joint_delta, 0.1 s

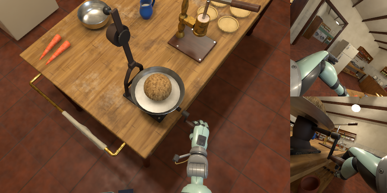R joints -13 43 19 91 27 -18 32, 524 -600 818, 60 -5 -80, 71 -43 56, 4, tips 15 36 125, 21 56 126, 4 53 126, -12 58 121. L joints 7 36 50 138 60 -78 78, 437 427 1197, 76 -61 -23, -64 -76 -10, 96, tips 15 12 123, 21 -106 124, 4 -106 125, -13 -107 122. Torso joints 392. Camera 253 -383 1785, 41 -2 -91, -11 -99 -3

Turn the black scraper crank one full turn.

R497493506507494495500496t500506499i500500499m500498500r500495500 L500500501500500500500500
